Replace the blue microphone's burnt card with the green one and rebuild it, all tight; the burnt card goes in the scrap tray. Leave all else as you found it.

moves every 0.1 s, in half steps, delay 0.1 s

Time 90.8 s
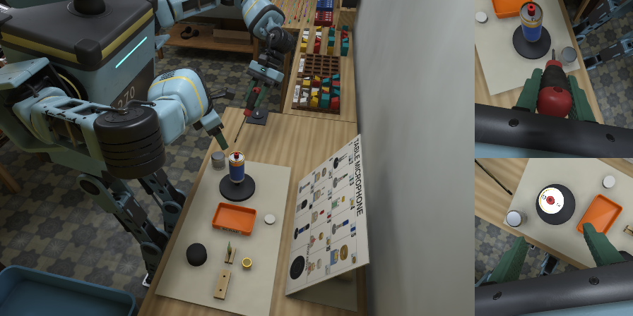C545 R483654421524596513537503407074e454582338 L509654470460584463431499572031e493585553

R464518390494548522500 L476458468512564462500e514446446
R466520392496548522500 L478458470512564460500e510448446
R466518392496546522500 L480456468510564460500e504448446
R466512398496544520500 L482454466510562462500e498444446
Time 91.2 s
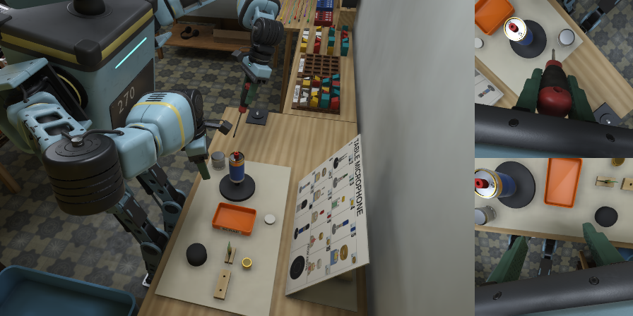C545 R475657397511599504502503400074e440584324 L504644463476596487475507597031e495573541

R472512420496534516500 L486464468510562462500e496448446
R482510446496522512500 L492470464508564466500
R492504476498512506500 L498474456504570480500
L502482448500574494500
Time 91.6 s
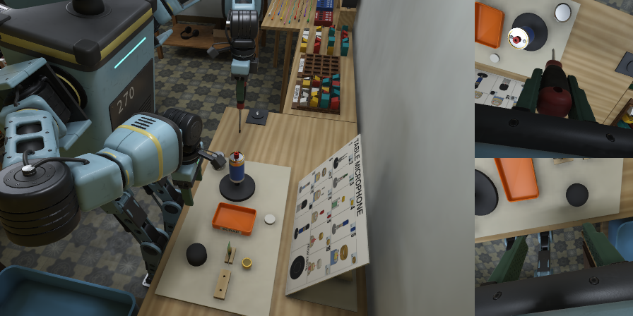C545 R470660382501600501480501402074e431586318 L501637456497600499519501598031e495565532

R502500500 L508496446500576500500
L512504446500578500500e514518448
L512506450500574498500e510514452
L510506460500562498500
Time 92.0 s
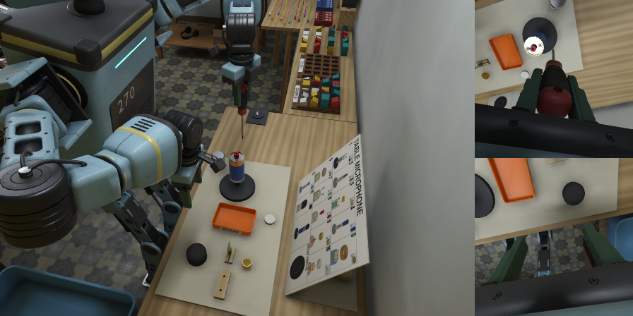C545 R470660381500600500478500402074e431586318 L503636444499600500570500571031e498568521

L506506480500536500500
hold
hold
hold
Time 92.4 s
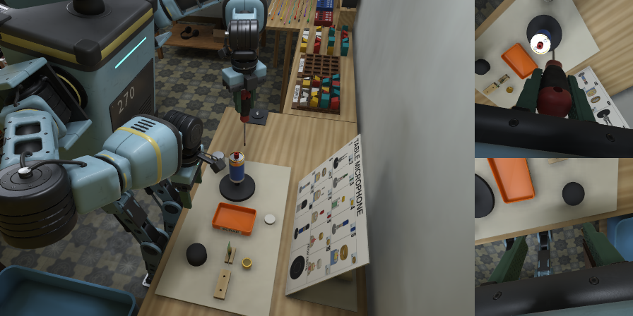C545 R470660381500600500478500402074e431586318 L504637439500600500588500548031e499570516

L486502496500496500500
L474504494500492500500
L472510494500490500500
L478520496500488500500
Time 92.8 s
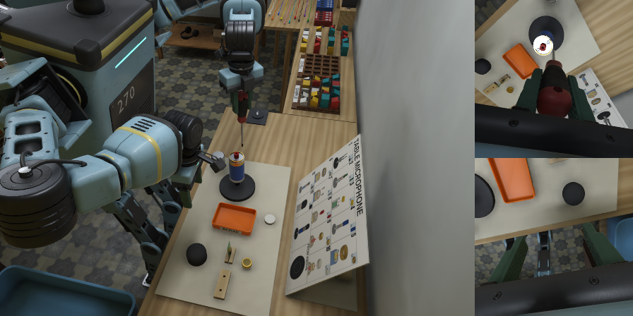C545 R470660381500600500478500402074e431586318 L501637438500600500586500550031e499570515

L488526498500490500500
L496526500500492500500
L500516500
L500504500500498500500
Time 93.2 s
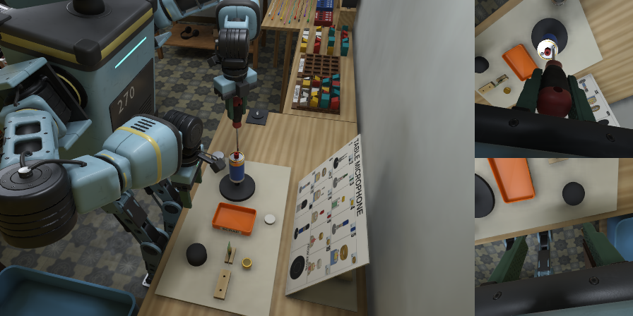C545 R470660381500600500478500402074e431586318 L498642438500600500582500557031e499571514

hold
hold
L502504500
L502510500
L500512500
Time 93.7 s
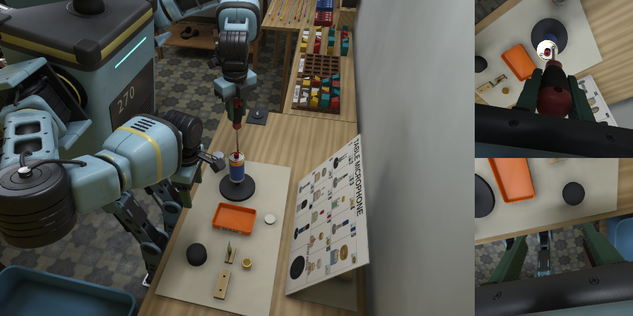C545 R470660381500600500478500402074e431586318 L498643438500600500582500558031e500572514

L500510502
L502508500
hold
hold
